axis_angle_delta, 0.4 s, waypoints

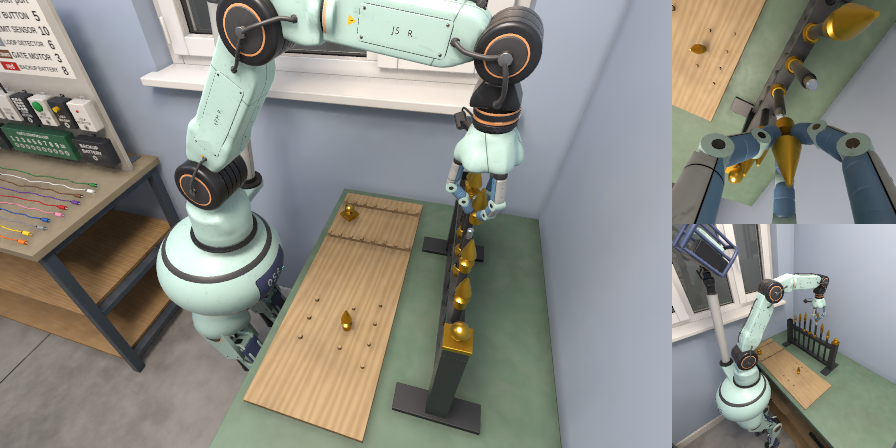R 543 -39 390, 5 2 -100, 100 2 5, 12, tips 0 -12 146, 13 8 146, -12 7 147. Base. Camera 488 -555 787, -27 70 -67, 95 32 -5

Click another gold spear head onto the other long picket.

position: -0.1 -0.1 -0.3; rotation: 0.47 -0.74 -0.48 0.1; gripper: 0.0; thumb: 0.0 0.9 -0.4; index: -1.4 -0.7 -0.8; middle: 1.5 -0.9 -0.9
base: 0.0 0.0 0.0
